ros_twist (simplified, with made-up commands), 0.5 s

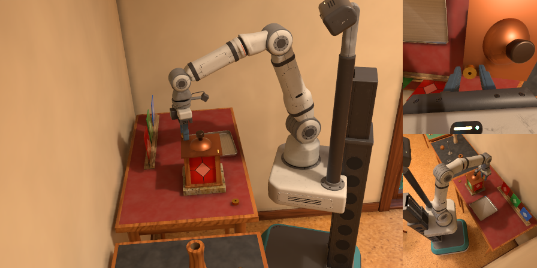R 477 256 188, 0 0 -100, -53 84 0, 35. Base. Camera -48 1533 997, 29 -81 -51, -95 -30 -6

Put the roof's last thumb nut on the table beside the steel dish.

twist: {linear: {x: 0.001, y: 0.000, z: 0.001}, angular: {x: 0.02, y: 0.00, z: -2.19}}
gripper: {position: 0.035}
cmd_vel: {linear: {x: 0.000, y: 0.000}, angular: {z: 0.000}}
